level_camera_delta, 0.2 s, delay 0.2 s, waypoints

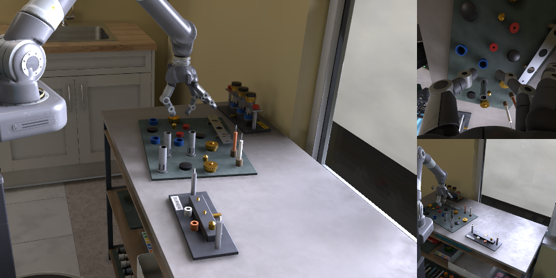R -66 622 1595, 0 100 -1, 88 0 47, 37, tips 0 -31 175, 30 123 159, 0 29 178, -30 124 157. Base. Camera 759, 3 42 91, 100 -6 0

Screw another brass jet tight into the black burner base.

R480514594501489500501t500499500i500502498m500500500r500500501 B500500500
